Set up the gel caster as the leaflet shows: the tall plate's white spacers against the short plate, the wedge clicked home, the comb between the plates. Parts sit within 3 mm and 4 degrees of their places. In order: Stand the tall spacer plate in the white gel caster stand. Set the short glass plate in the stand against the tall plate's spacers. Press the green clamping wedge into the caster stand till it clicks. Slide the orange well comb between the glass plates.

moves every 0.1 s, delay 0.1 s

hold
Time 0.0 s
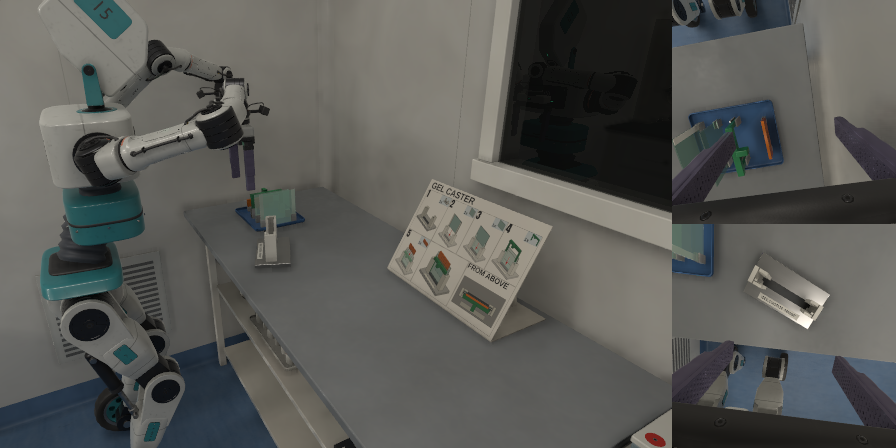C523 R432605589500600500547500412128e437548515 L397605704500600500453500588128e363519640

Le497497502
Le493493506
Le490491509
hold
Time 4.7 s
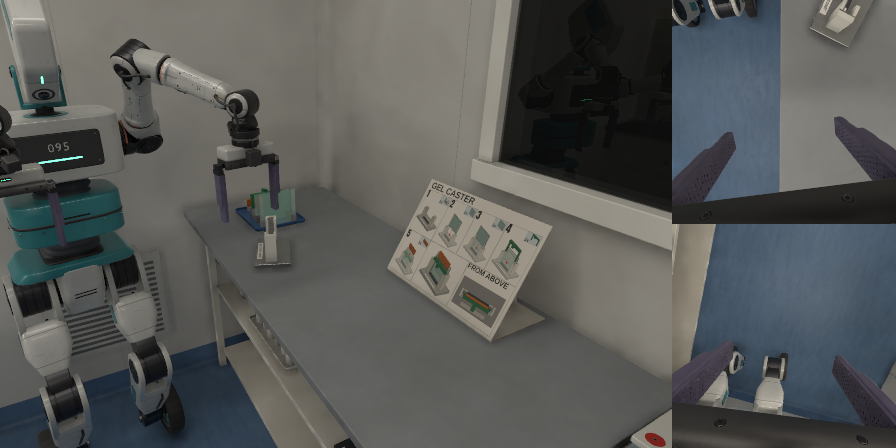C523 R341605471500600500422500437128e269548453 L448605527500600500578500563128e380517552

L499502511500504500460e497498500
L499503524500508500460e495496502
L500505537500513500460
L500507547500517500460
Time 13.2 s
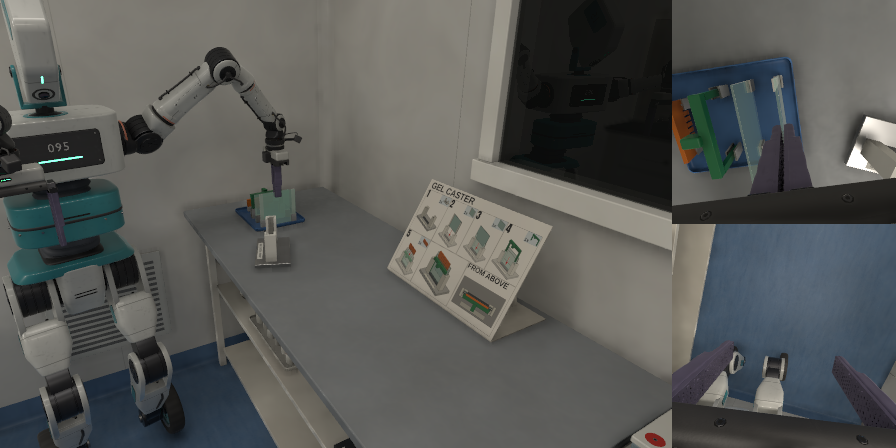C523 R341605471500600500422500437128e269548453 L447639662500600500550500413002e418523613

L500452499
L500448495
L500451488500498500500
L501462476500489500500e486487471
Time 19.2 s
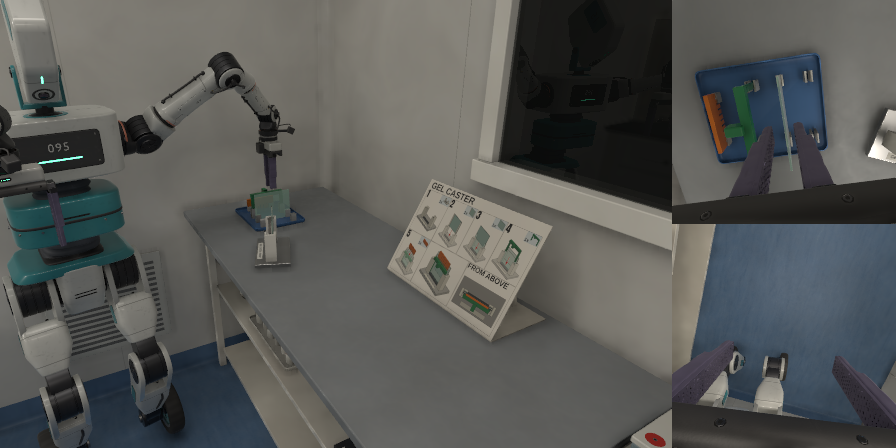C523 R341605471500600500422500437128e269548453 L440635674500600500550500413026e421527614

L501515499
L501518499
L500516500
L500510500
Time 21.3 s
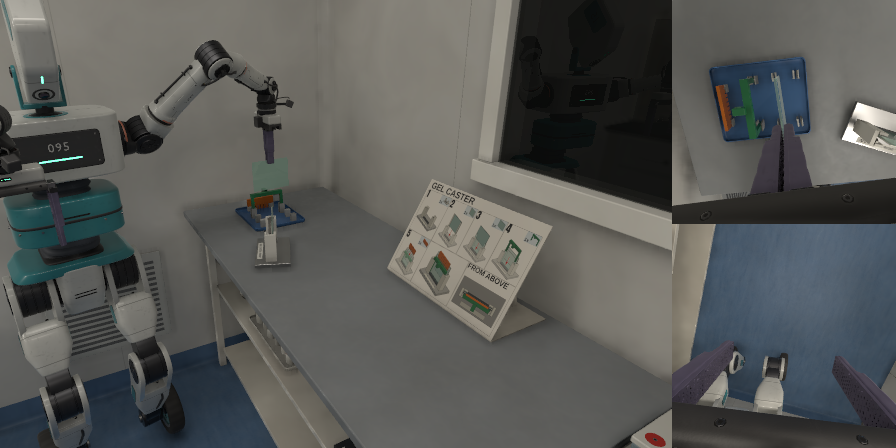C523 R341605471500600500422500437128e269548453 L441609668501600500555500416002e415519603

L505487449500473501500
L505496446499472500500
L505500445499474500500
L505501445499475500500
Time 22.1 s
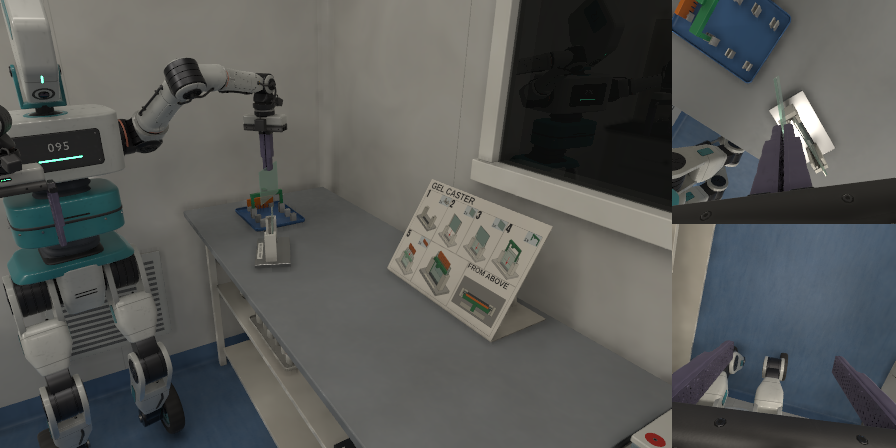C523 R341605471500600500422500437128e269548453 L446604622500600500597500477002e407527561

L505501449499477501500e480517471
L504501460499481500500
L503500472499487500500
L501499486499493500500
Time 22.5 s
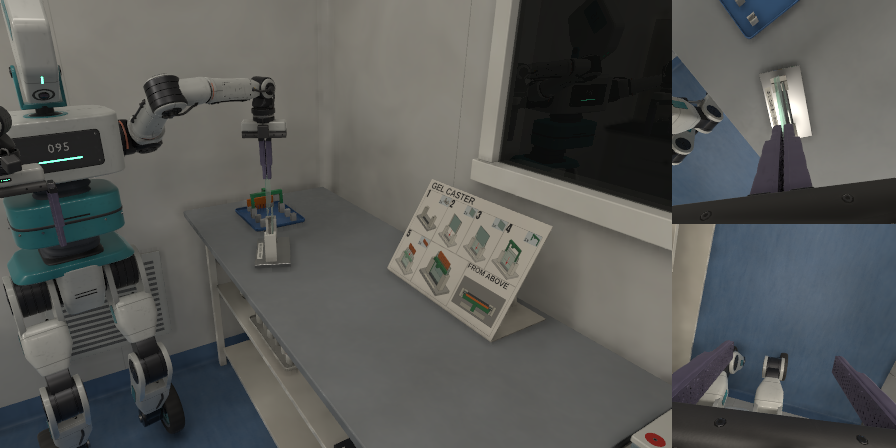C523 R341605471500600500422500437128e269548453 L448605601500600501600500509002e397536545

hold
hold
hold
hold
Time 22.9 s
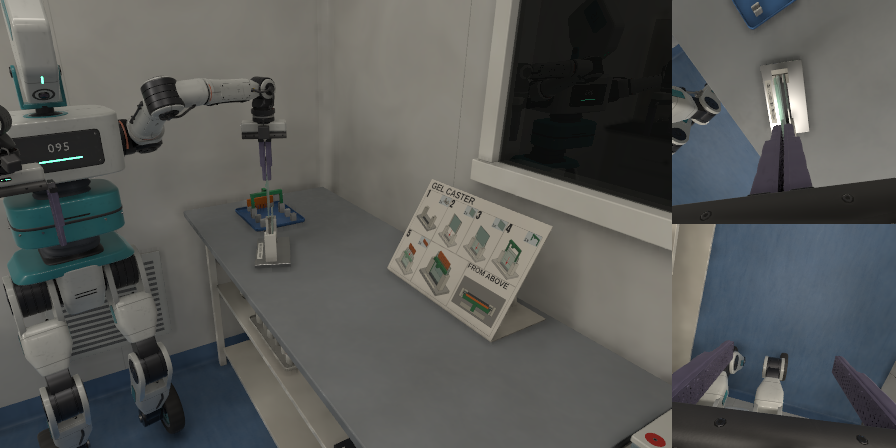C523 R341605471500600500422500437128e269548453 L448605600500600500599500511002e397536545

L500507500500500500509
L501515499
L501521500
L501524500
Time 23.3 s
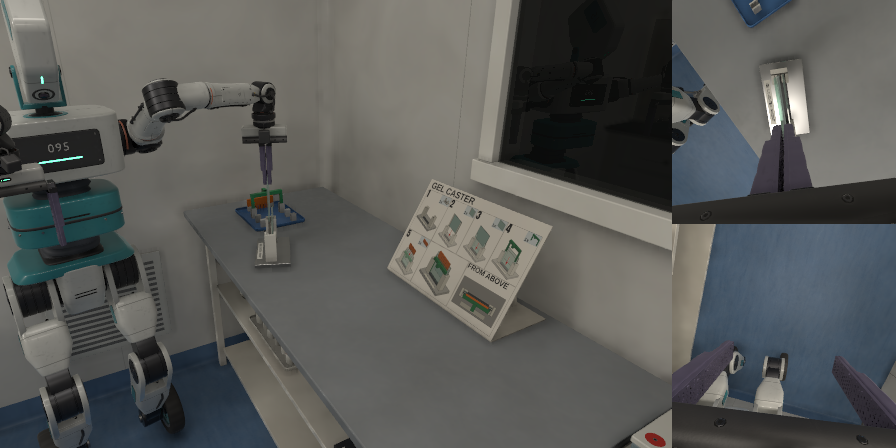C523 R341605471500600500422500437128e269548453 L449609600500600500599500511002e397538545

L502524501500500500509
L502522500500500500509
L501523500
L500524500
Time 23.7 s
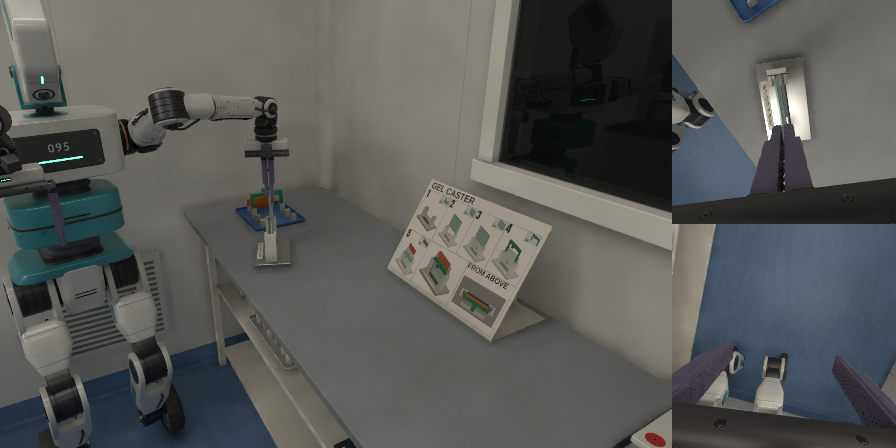C523 R341605471500600500422500437128e269548453 L449621600500600500599500511003e400544544

L501522500500500500509e505508500
L501519500e504506500
L501515500e503505500
L502512500500499499500
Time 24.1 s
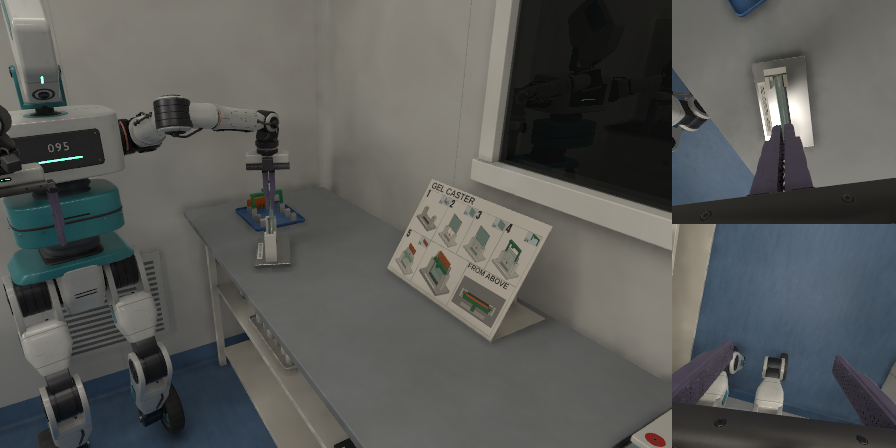C523 R341605471500600500422500437128e269548453 L449630600500600500599500511003e402547544

L503507500500492500500
L504503501500484500509
L503501501501480499509
L504501500501481498509
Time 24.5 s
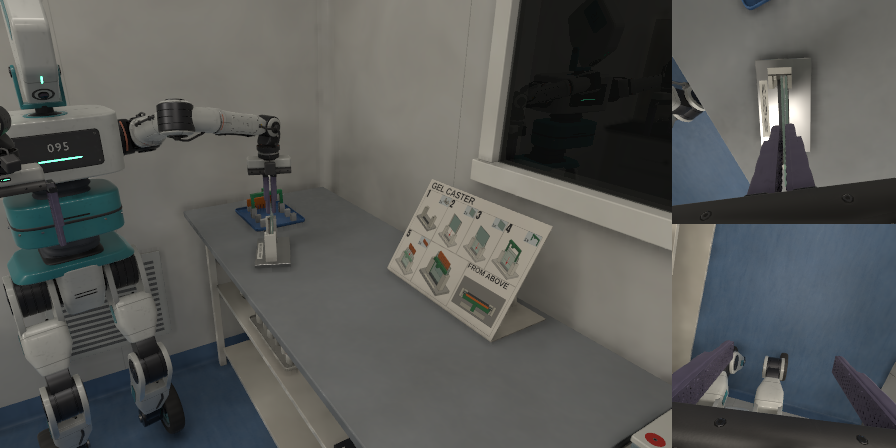C523 R341605471500600500422500437128e269548453 L450632600499600499597501526006e404549544

L504501500500487499509
L505501500500496499509
L506501500500506498509
L507501500500514498500
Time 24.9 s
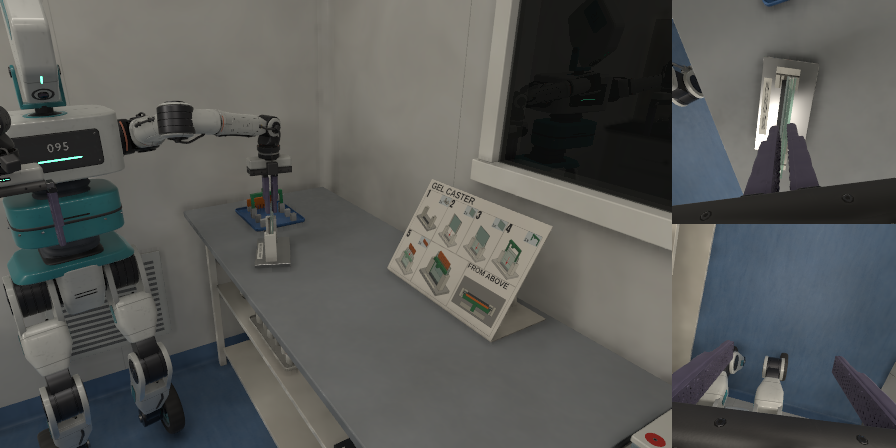C523 R341605471500600500422500437128e269548453 L450632600499600500594501534010e404550544

L507501500500519498509
L507501500500518498500
L506501500500511499509
hold
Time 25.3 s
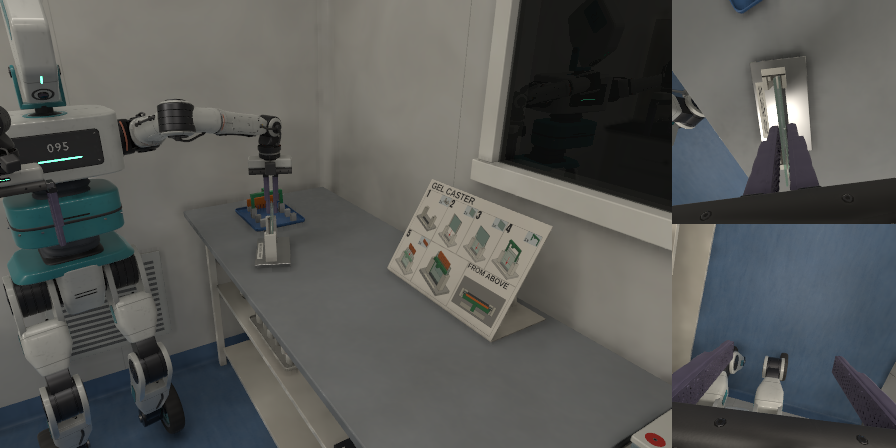C523 R341605471500600500422500437128e269548453 L451632600499600500599501513010e404549544

L505501501500501498509
hold
L505501501501500498509
hold
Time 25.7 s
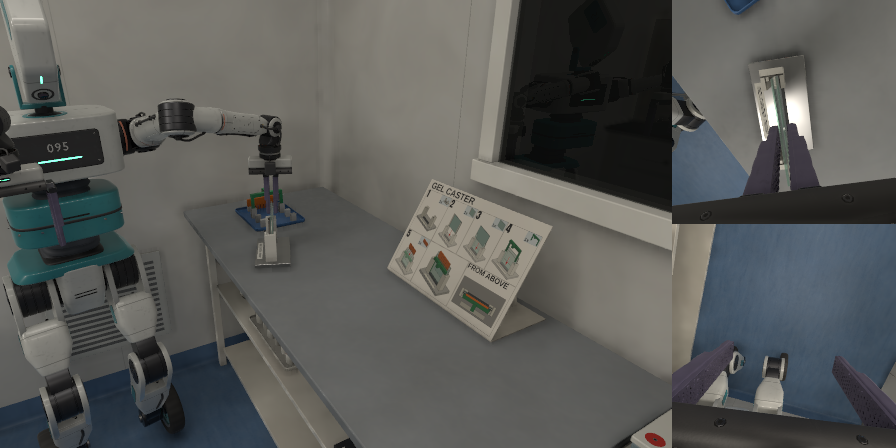C523 R341605471500600500422500437128e269548453 L451632600499600499599502511011e404549544

L505501501501500498509
hold
L505501501500501498509
hold
L505501501500500499509
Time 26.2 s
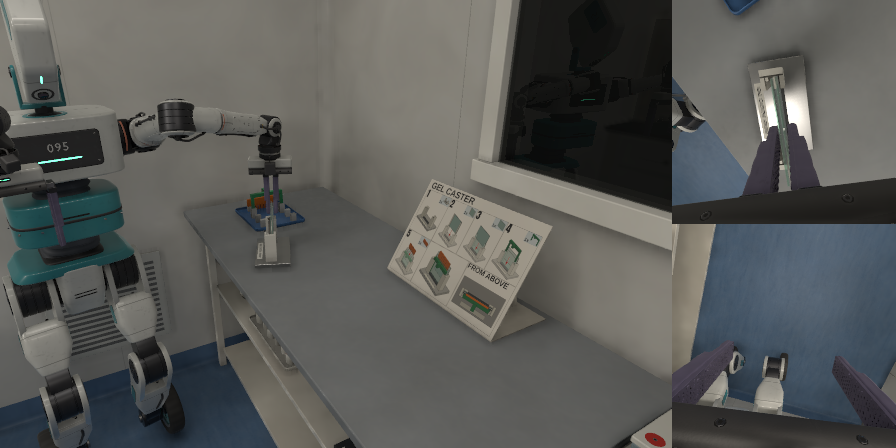C523 R341605471500600500422500437128e269548453 L451632600499600499599501511011e404549544

hold
L505502501501500498509
L505506501
L504510501501500498509
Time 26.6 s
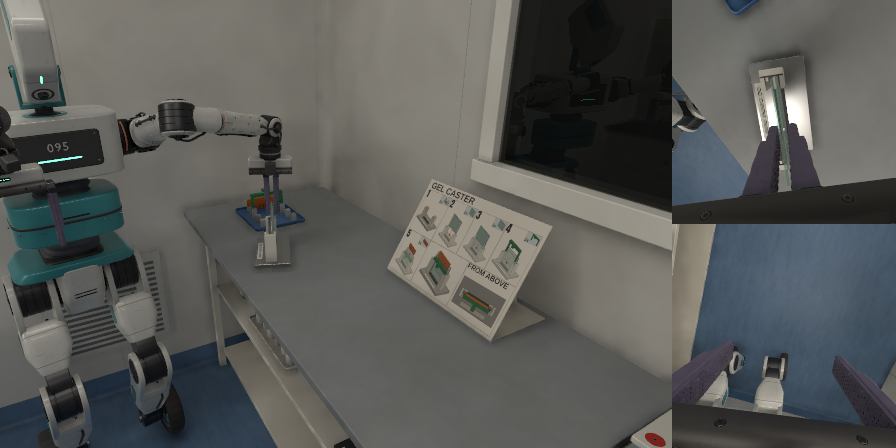C523 R341605471500600500422500437128e269548453 L451632600499600500599501511011e404549544

L504513501
L504514500
L504513500500500499509
L503511500
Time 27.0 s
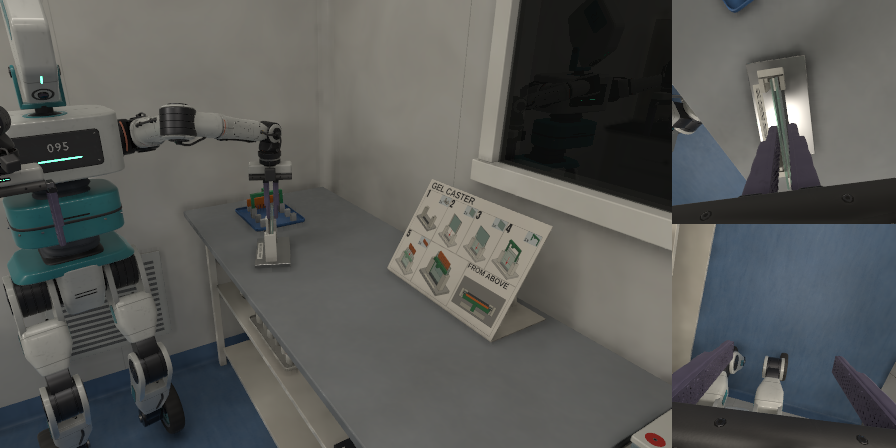C523 R341605471500600500422500437128e269548453 L451637600499600500599501511012e405552544

L502508500
L501505500500500498514
hold
hold
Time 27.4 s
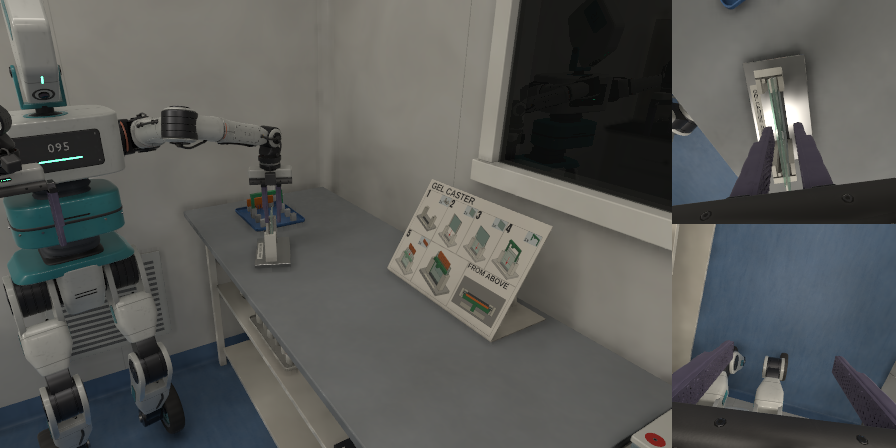C523 R341605471500600500422500437128e269548453 L451640600500600500599500511026e405553544

hold
hold
hold
L500489500
L500477501500500500512
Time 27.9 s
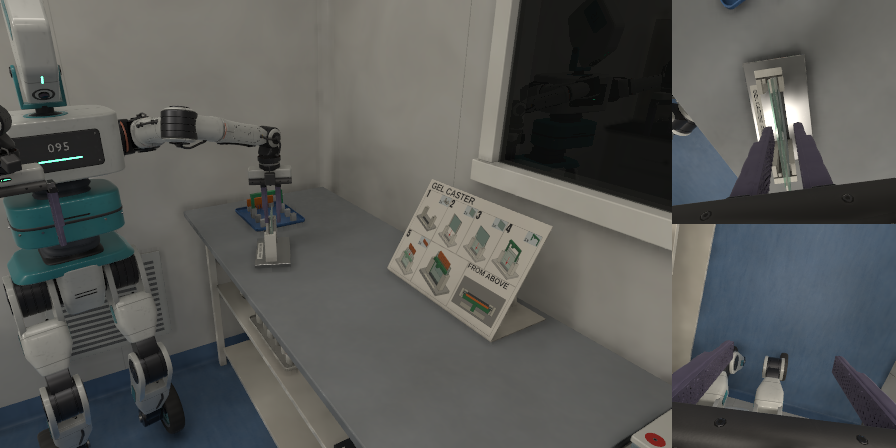C523 R341605471500600500422500437128e269548453 L451640600500600500599500511026e405553544

L497468511500499501500e500480507
L495467523500497501500
L492480538500495500500
L490496549500494500500
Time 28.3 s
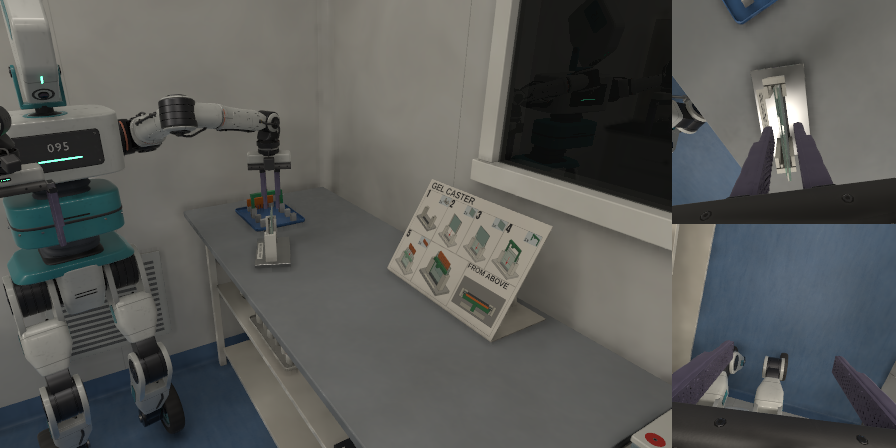C523 R341605471500600500422500437128e269548453 L450627605500600500599500513034e405546546

L489504554500494500500
L489505554501494500500
L489506553501493500500
L489507553501492500500
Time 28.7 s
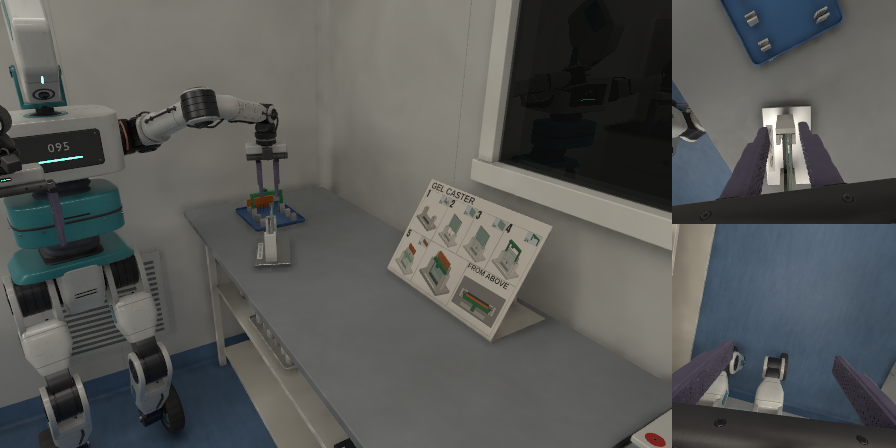C523 R341605471500600500422500437128e269548453 L445627627500600500597500522038e417544559

L489508553500493500500
L489508553500493500500
L489508553501493500500
L489508553501493500500
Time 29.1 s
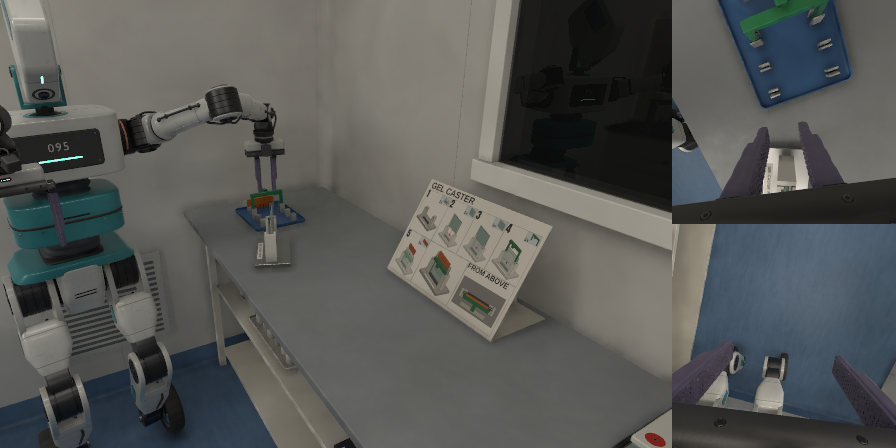C523 R341605471500600500422500437128e269548453 L439631653500600499594500534038e429546584

L489508553501493500500
L489509553501493500500
L489508553501494499500
L490508550501494499500
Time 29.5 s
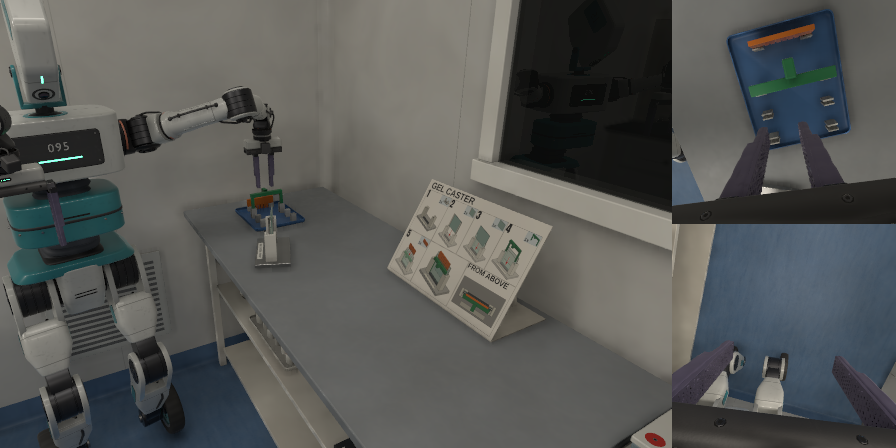C523 R341605471500600500422500437128e269548453 L435634673499600499590501543038e432549601

L492506539501495500500
L495504527501496500500
L498501514
hold
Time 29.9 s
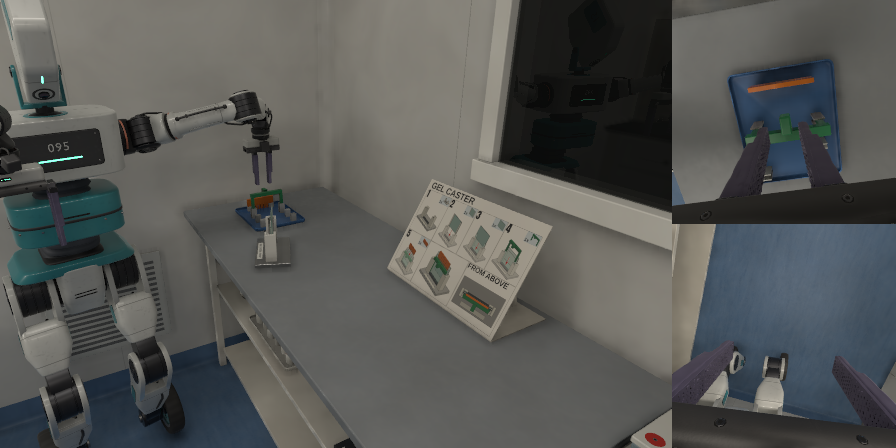C523 R341605471500600500422500437128e269548453 L430637692500600500587501550038e432553619

L500500500
hold
L500501500
L501506499
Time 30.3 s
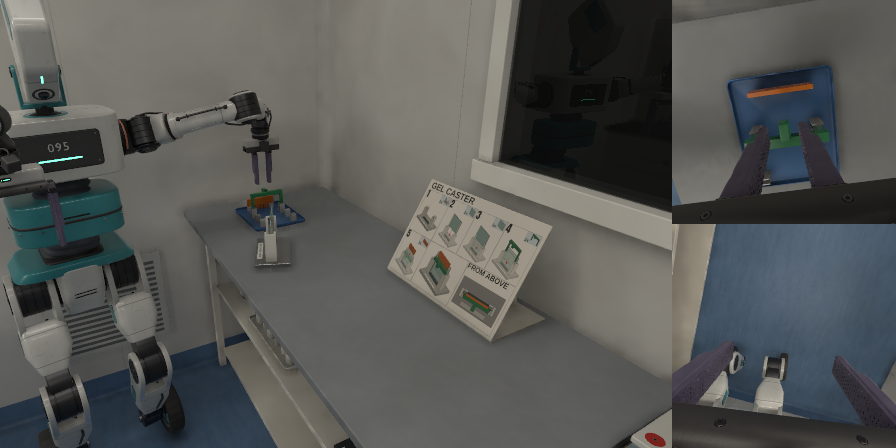C523 R341605471500600500422500437128e269548453 L430637692500600500587500550038e432553618

L501513499
L500517499
L500519500
L500517500
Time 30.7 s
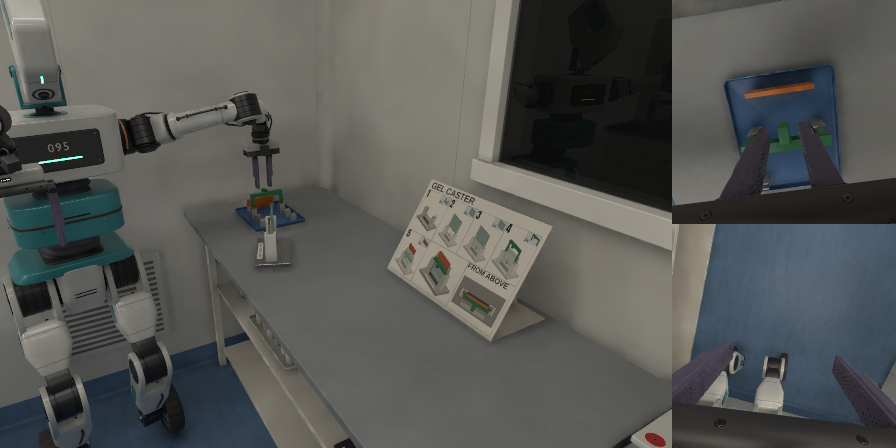C523 R341605471500600500422500437128e269548453 L431642691500600500587500550038e432554619

L500514500
L500508500
hold
hold
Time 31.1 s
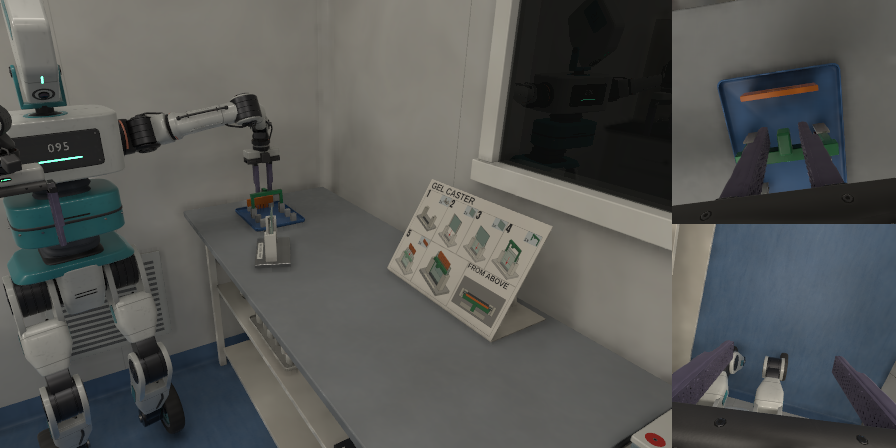C523 R341605471500600500422500437128e269548453 L431648691500600500587500550038e432556620

L500500499500500500462
hold
L500500500
hold
hold
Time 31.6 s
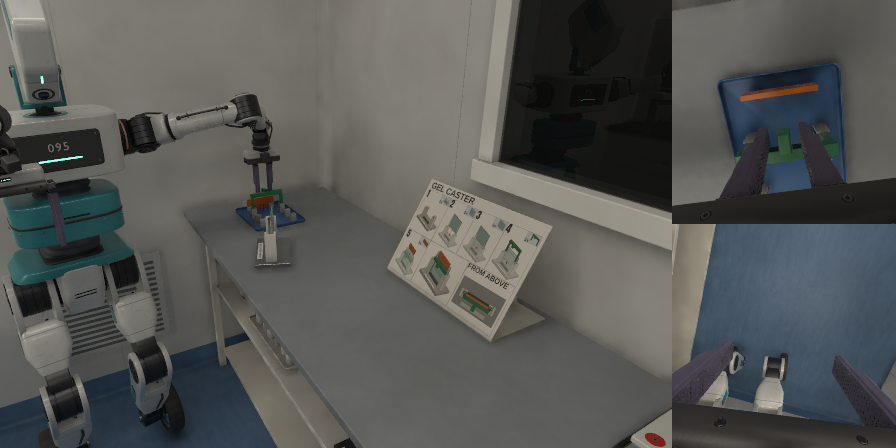C523 R341605471500600500422500437128e269548453 L431648691500600500587500550032e432555620

hold
hold
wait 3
L500489500
L500477500
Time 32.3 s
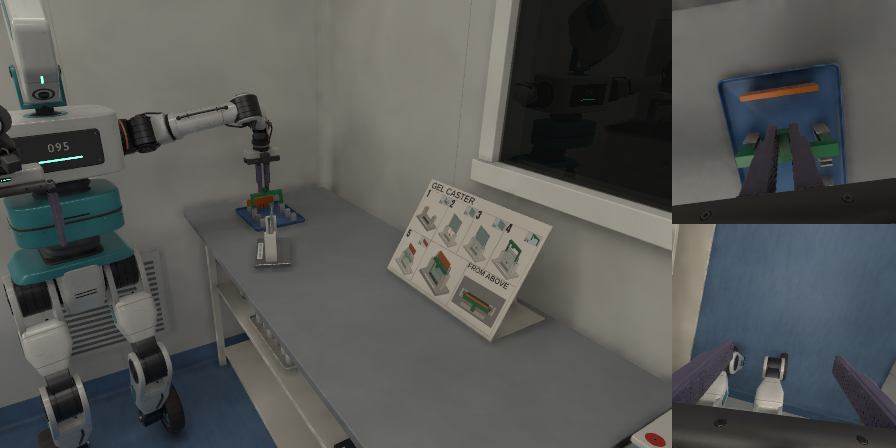C523 R341605471500600500422500437128e269548453 L431646691500600500587500550015e432555620

L500464500
L500454499
L500449496
L501449491
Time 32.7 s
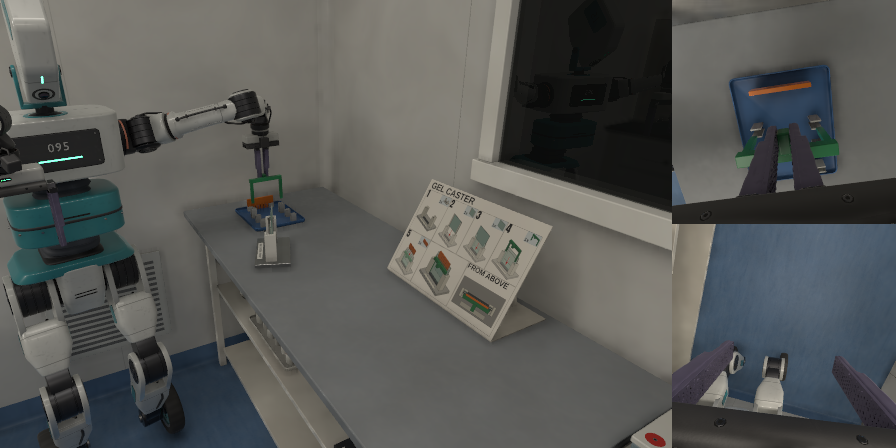C523 R341605471500600500422500437128e269548453 L431627691500600501587500550015e432551616

L501454481499498500500
L502461470499495500500
L503473460500486501500
L504484453500477501500
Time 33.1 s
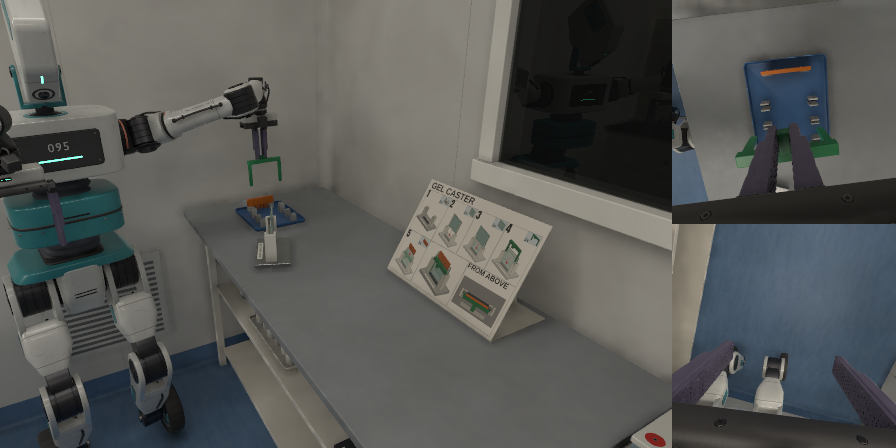C523 R341605471500600500422500437128e269548453 L432610679500600501581499559015e432546603

L504493449500476501500
L504498448499479501500
L504501448499481501500
L504502448499481501500
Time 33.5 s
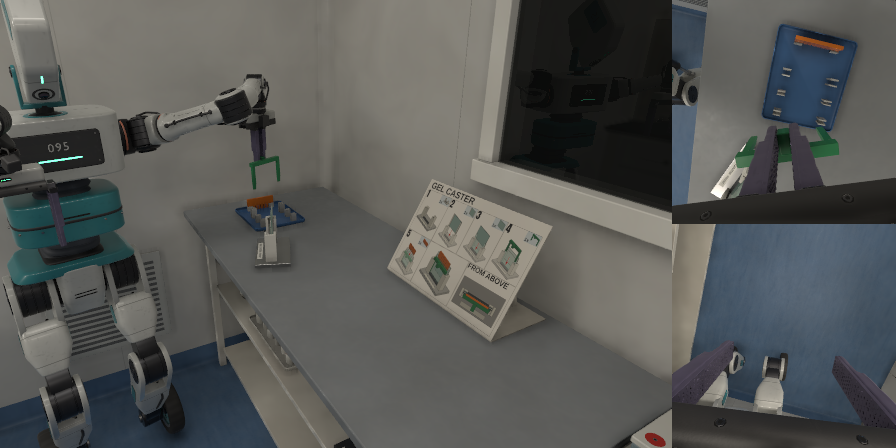C523 R341605471500600500422500437128e269548453 L434608659500600501560499580015e430548586

L504501447500481501500
L504501447500481500500
L504501447499481500500e475504457
L504501448499481501500e471498460
